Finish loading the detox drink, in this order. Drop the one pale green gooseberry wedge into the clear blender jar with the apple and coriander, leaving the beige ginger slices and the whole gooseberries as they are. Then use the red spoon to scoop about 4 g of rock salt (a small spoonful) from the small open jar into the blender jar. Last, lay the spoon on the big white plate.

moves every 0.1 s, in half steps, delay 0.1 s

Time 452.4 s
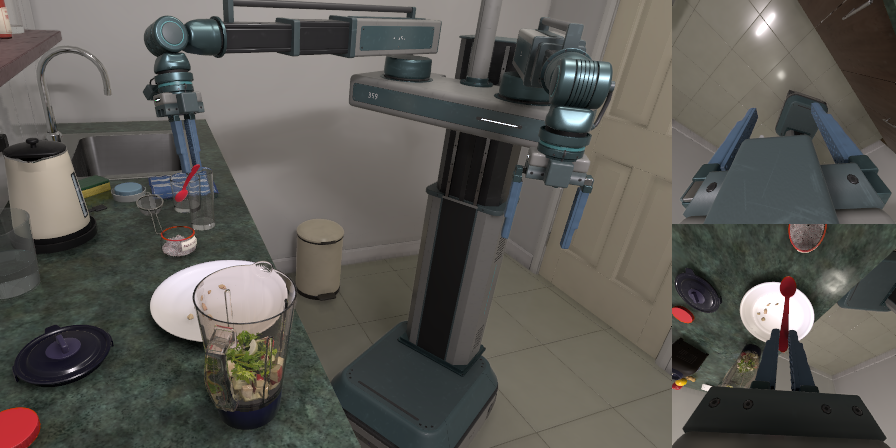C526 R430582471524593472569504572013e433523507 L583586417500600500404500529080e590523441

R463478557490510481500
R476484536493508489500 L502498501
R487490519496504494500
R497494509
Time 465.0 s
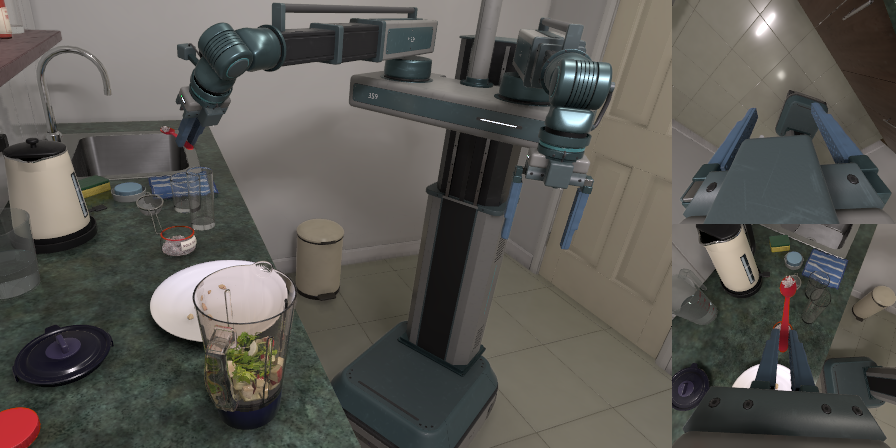C526 R428571476456575549574500567013e470523467 L583586417500600500404500529080e590523441

hold
hold
hold
hold
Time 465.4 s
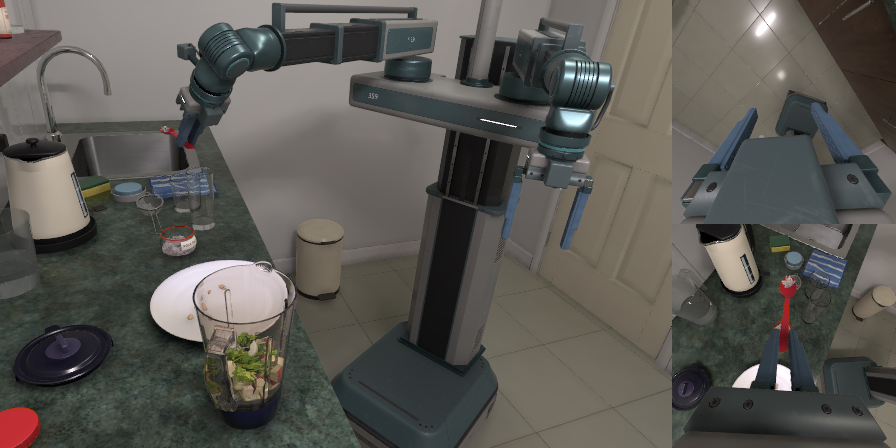C526 R428571476456575549574500567013e470523467 L583586417500600500404500529080e590523441

hold
hold
hold
hold
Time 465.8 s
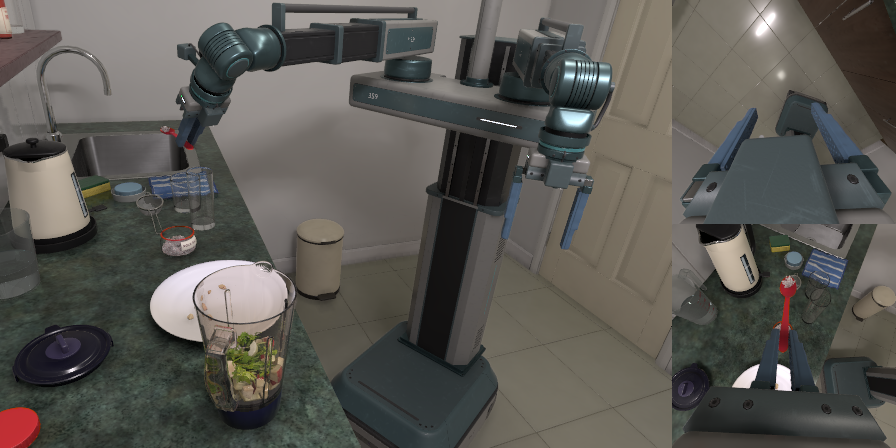C526 R428571476456575549574500567013e470523467 L583586417500600500404500529080e590523441

hold
hold
hold
hold
